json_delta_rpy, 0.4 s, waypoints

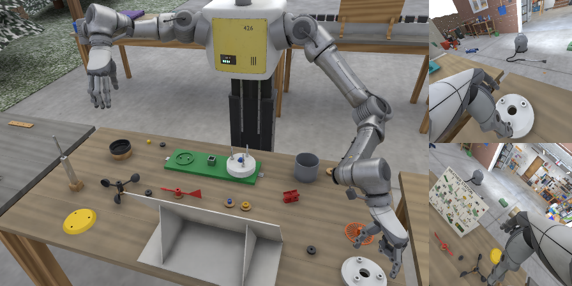R 566 -300 414, 0 0 -100, 97 26 0, 104, tips 9 -10 133, 25 112 135, 6 113 135, -11 113 131. L 705 525 78, 26 -20 -94, -57 -82 2, 62, tips 10 2 134, 16 -105 135, 7 -47 80, -11 -44 71. Base. Camera 1284 326 847, -75 -30 -59, -32 94 -7

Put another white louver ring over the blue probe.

{"right": {"thumb": {"thumb_x": 0.0, "thumb_y": 0.1, "thumb_z": 0.0}, "index": {"index_x": 0.0, "index_y": -0.2, "index_z": 0.1}, "middle": {"middle_x": 0.1, "middle_y": -0.1, "middle_z": 0.0}, "ring": {"ring_x": 0.0, "ring_y": -0.2, "ring_z": 0.1}}, "left": {"position": {"x": -2.1, "y": -2.4, "z": -39.1}, "rotation": {"roll": 0.4, "pitch": 0.4, "yaw": 0.5}, "thumb": {"thumb_x": -0.2, "thumb_y": -0.5, "thumb_z": 0.0}, "index": {"index_x": -0.3, "index_y": -0.3, "index_z": 0.0}, "middle": {"middle_x": 0.0, "middle_y": 0.4, "middle_z": 0.2}, "ring": {"ring_x": 0.0, "ring_y": -0.4, "ring_z": -0.1}}}
